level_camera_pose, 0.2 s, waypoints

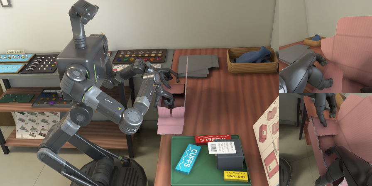R 23 1054 1536, -17 98 -13, 83 21 51, 91, tips 15 -5 125, 24 101 125, 6 102 125, -10 40 66, -21 39 59. L 97 998 1692, 50 72 -47, -82 23 -52, 52, tips 18 -16 125, 24 -83 126, 6 -82 125, -10 -41 66, -21 -39 59. Base. Camera 1083, -5 52 85, 99 10 0
R506764634483598487583521551091t500500500i500500500m500500500r500500500l500500500 L524750673550572453418523448052t500500500i500500500m500500500r500500500l500500500 B500500500

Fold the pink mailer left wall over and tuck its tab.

R505767633478596485582527551092i500501499m500501502r500500499 L523751667516592465401513489039t497499500i500507500m500507500
